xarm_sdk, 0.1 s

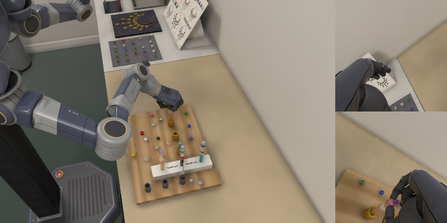R 571 -63 133, 4 2 -100, 98 -21 3, 4, tips 18 33 106, 18 59 108, 6 45 64, -10 42 57, -22 42 52. L 505 339 417, 0 0 -100, -100 0 0, 96, tips 15 12 123, 21 -106 124, 4 -106 125, -13 -107 122, -28 -104 102. Base. Camera 390 -814 974, 15 65 -74, 97 -23 -1
right.set_servo_cartesian([571.0, -63.5, 132.6, 178.1, -1.7, 78.0])
right.set_gripper_position(31)
right.move_thumb(17.8, 33.3, 105.9)
right.move_index(18.2, 59.0, 107.8)
right.move_middle(6.5, 44.6, 64.1)
right.move_ring(-10.4, 41.6, 57.3)
right.move_little(-21.9, 41.5, 51.9)
left.set_servo_cartesian([504.9, 338.8, 416.7, 179.9, 0.0, -90.0])
left.set_gripper_position(850)
left.move_thumb(15.1, 12.0, 123.1)
left.move_index(21.1, -105.7, 124.2)
left.move_middle(4.0, -106.2, 125.3)
left.move_ring(-12.5, -106.9, 121.5)
left.move_little(-28.1, -104.4, 102.2)
base.move(0.0, 0.0, 0.0)

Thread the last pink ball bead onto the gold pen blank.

right.set_servo_cartesian([571.1, -63.4, 132.7, 178.1, -1.7, 78.0])
right.set_gripper_position(3)
right.move_thumb(18.2, 35.4, 105.0)
right.move_index(18.7, 56.5, 106.8)
right.move_middle(6.5, 44.7, 64.1)
right.move_ring(-10.6, 41.8, 57.2)
right.move_little(-21.5, 41.5, 51.7)
left.set_servo_cartesian([505.1, 338.7, 416.6, 179.9, 0.0, -90.0])
base.move(0.1, 0.1, 0.0)
